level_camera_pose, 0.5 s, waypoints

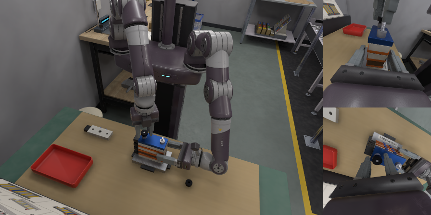R -31 616 540, 0 100 0, 96 0 27, 38. L 46 691 514, -94 11 32, 32 1 95, 66. Base. Camera 784, 4 66 75, 100 -6 0
R492654385500600500596500527038 L511673379406511532532501595066 B500500500

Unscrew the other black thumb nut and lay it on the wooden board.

R492654385500600500560500420038 B501500500
